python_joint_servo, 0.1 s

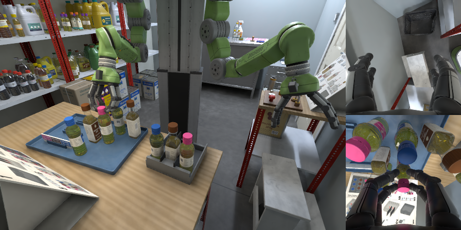R joints -4 -41 57 100 34 -112 -49, 449 -182 162, 43 -1 -90, 2 100 -1, 13, tips 18 -15 147, 18 14 147, -18 19 146, -18 -19 145. L joints 40 -6 26 107 135 127 154, 422 484 173, 33 27 -91, -45 -80 -40, 126, tips 18 74 147, 18 -74 147, -18 -74 147, -18 74 147. Torso joints 816. Base. Camera 942 193 472, -83 -19 -52, -22 98 -1
right.servo_j([-0.072, -0.713, 1.001, 1.750, 0.592, -1.951, -0.856])
right.gripper.move(0.013)
right.move_thumb(0.018, -0.015, 0.147)
right.move_index(0.018, 0.014, 0.147)
right.move_middle(-0.018, 0.019, 0.146)
right.move_ring(-0.018, -0.019, 0.145)
left.servo_j([0.702, -0.109, 0.447, 1.870, 2.364, 2.211, 2.685])
left.gripper.move(0.126)
left.move_thumb(0.018, 0.074, 0.147)
left.move_index(0.018, -0.074, 0.147)
left.move_middle(-0.018, -0.074, 0.147)
left.move_ring(-0.018, 0.074, 0.147)
torso.move(0.816)
base.move(0.000, 0.000, 0.000)

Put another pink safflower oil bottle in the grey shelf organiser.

right.servo_j([-0.129, -0.729, 1.117, 1.741, 0.642, -2.089, -0.736])
right.move_middle(-0.018, 0.007, 0.141)
right.move_ring(-0.018, -0.007, 0.141)
left.servo_j([0.703, -0.109, 0.446, 1.870, 2.365, 2.210, 2.685])
